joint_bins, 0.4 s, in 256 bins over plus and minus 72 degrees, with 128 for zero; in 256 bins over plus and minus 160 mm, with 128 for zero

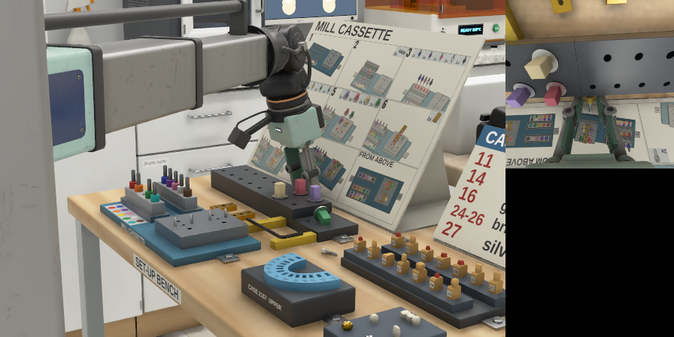R joints 55 88 186 184 -8 -77 -143, 527 -734 23, 0 -24 -97, 100 -1 0, 23. Torso joints 625. Camera -529 -24 390, 84 -49 -25, -50 -86 -1

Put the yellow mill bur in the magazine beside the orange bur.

128 128 128 128 128 128 128 24 128
